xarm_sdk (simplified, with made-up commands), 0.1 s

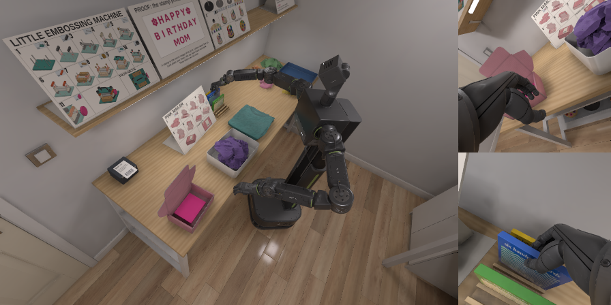R 612 -558 139, 20 27 -94, 79 -61 0, 9, tips 13 24 105, 18 46 106, 3 46 105, -11 46 102, -23 44 92. L 491 325 152, 19 -9 -98, -89 41 -21, 30, tips 12 -18 104, 18 -61 105, 3 -61 105, -11 -61 102, -23 -63 92. Base. Camera 719 875 1169, -14 -62 -77, -99 8 12
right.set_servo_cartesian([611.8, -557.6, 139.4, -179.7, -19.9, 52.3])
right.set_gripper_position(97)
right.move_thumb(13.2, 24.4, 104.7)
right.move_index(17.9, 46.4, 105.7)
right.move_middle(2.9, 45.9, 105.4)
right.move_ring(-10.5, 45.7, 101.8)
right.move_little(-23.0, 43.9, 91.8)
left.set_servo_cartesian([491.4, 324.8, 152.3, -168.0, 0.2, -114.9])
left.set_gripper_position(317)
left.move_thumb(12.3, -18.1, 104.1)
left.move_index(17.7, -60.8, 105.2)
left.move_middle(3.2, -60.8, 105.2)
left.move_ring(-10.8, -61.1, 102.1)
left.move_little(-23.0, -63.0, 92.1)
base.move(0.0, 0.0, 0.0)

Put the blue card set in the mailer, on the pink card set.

right.set_servo_cartesian([611.0, -557.3, 199.5, -179.6, -19.9, 52.1])
right.set_gripper_position(0)
right.move_thumb(13.8, 39.3, 99.7)
right.move_index(17.3, 39.4, 103.1)
right.move_middle(3.3, 41.6, 103.3)
right.move_ring(-10.1, 45.5, 101.5)
right.move_little(-23.1, 43.3, 91.9)
left.set_servo_cartesian([490.8, 325.2, 152.4, -167.9, 0.1, -114.9])
left.set_gripper_position(322)
left.move_thumb(12.4, -17.8, 104.1)
left.move_index(17.7, -61.3, 105.2)
left.move_middle(3.3, -60.3, 105.9)
left.move_ring(-10.9, -61.4, 102.1)
left.move_little(-23.0, -62.8, 92.1)
base.move(0.0, -0.1, 0.0)
